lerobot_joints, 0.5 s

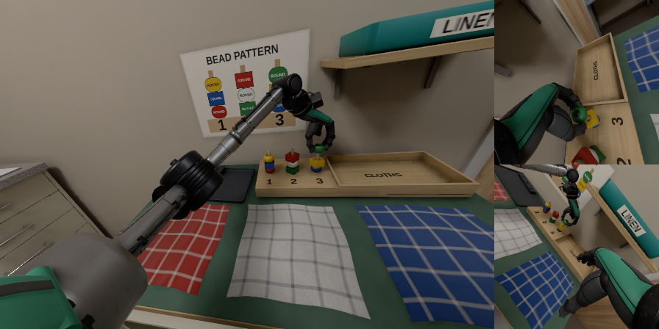R joints 99 55 -42 107 -90 92 -173, 515 -189 265, 9 0 -100, 74 67 7, 96, tips 15 -12 123, 21 106 124, 4 106 125, -13 107 122, -28 104 102. L joints 96 21 -47 54 69 -80 -17, 722 128 131, -1 0 -100, -74 67 1, 30, tips 15 -23 124, 24 -68 125, 6 -67 125, -10 -42 56, -22 -42 51. Torso joints 141. Base. Head 32 17. Camera 200 49 381, 71 50 -50, 51 -85 -14
{"right_j1.pos": 99.1, "right_j2.pos": 55.3, "right_j3.pos": -41.6, "right_j4.pos": 107.4, "right_j5.pos": -89.5, "right_j6.pos": 92.2, "right_j7.pos": -172.7, "right_grip.pos": 100, "right_thumb_x.pos": 14.9, "right_thumb_y.pos": -12.0, "right_thumb_z.pos": 123.1, "right_index_x.pos": 21.1, "right_index_y.pos": 105.7, "right_index_z.pos": 124.2, "right_middle_x.pos": 4.0, "right_middle_y.pos": 106.3, "right_middle_z.pos": 125.3, "right_ring_x.pos": -12.5, "right_ring_y.pos": 106.7, "right_ring_z.pos": 121.6, "right_little_x.pos": -28.1, "right_little_y.pos": 104.4, "right_little_z.pos": 102.2, "left_j1.pos": 96.3, "left_j2.pos": 20.6, "left_j3.pos": -47.4, "left_j4.pos": 54.2, "left_j5.pos": 69.1, "left_j6.pos": -80.2, "left_j7.pos": -17.4, "left_grip.pos": 31, "left_thumb_x.pos": 15.3, "left_thumb_y.pos": -23.0, "left_thumb_z.pos": 123.9, "left_index_x.pos": 23.9, "left_index_y.pos": -68.1, "left_index_z.pos": 125.1, "left_middle_x.pos": 6.1, "left_middle_y.pos": -67.3, "left_middle_z.pos": 125.0, "left_ring_x.pos": -10.0, "left_ring_y.pos": -42.3, "left_ring_z.pos": 56.1, "left_little_x.pos": -22.1, "left_little_y.pos": -41.5, "left_little_z.pos": 50.8, "t1.pos": 141.3, "forward.pos": 0.0, "left.pos": 0.0, "turn_left.pos": 0.0, "pan.pos": 31.6, "tilt.pos": 17.2}

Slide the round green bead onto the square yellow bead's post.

{"right_j1.pos": 99.1, "right_j2.pos": 55.3, "right_j3.pos": -41.6, "right_j4.pos": 107.4, "right_j5.pos": -89.5, "right_j6.pos": 92.2, "right_j7.pos": -172.7, "right_grip.pos": 100, "right_thumb_x.pos": 14.9, "right_thumb_y.pos": -12.0, "right_thumb_z.pos": 123.1, "right_index_x.pos": 21.1, "right_index_y.pos": 105.6, "right_index_z.pos": 124.3, "right_middle_x.pos": 3.9, "right_middle_y.pos": 106.3, "right_middle_z.pos": 125.3, "right_ring_x.pos": -12.6, "right_ring_y.pos": 106.7, "right_ring_z.pos": 121.6, "right_little_x.pos": -28.2, "right_little_y.pos": 104.3, "right_little_z.pos": 102.2, "left_j1.pos": 93.4, "left_j2.pos": 21.6, "left_j3.pos": -47.4, "left_j4.pos": 56.3, "left_j5.pos": 68.6, "left_j6.pos": -78.5, "left_j7.pos": -17.2, "left_grip.pos": 15, "left_thumb_x.pos": 15.9, "left_thumb_y.pos": -31.0, "left_thumb_z.pos": 122.4, "left_index_x.pos": 23.6, "left_index_y.pos": -64.4, "left_index_z.pos": 124.4, "left_middle_x.pos": 6.1, "left_middle_y.pos": -63.0, "left_middle_z.pos": 123.8, "left_ring_x.pos": -10.4, "left_ring_y.pos": -41.7, "left_ring_z.pos": 56.8, "left_little_x.pos": -21.5, "left_little_y.pos": -41.7, "left_little_z.pos": 51.4, "t1.pos": 141.3, "forward.pos": 0.0, "left.pos": 0.0, "turn_left.pos": 0.0, "pan.pos": 31.6, "tilt.pos": 17.1}
